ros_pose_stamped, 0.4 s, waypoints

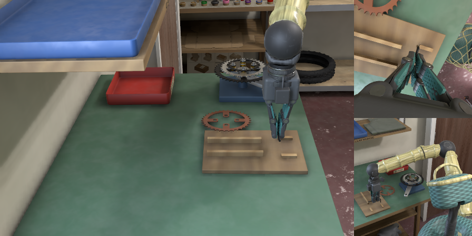R 686 -82 70, 0 0 -100, -97 25 0, 4. Camera 1052 818 667, -11 -85 -51, -99 16 -6
pose: {position: {x: 0.6859, y: -0.0815, z: 0.0697}, orientation: {x: 0.613, y: -0.790, z: 0.001, w: 0.001}}
gripper: {position: 0.0043}

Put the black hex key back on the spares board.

pose: {position: {x: 0.6816, y: -0.0798, z: 0.0576}, orientation: {x: 0.611, y: -0.791, z: 0.000, w: 0.003}}
gripper: {position: 0.0048}
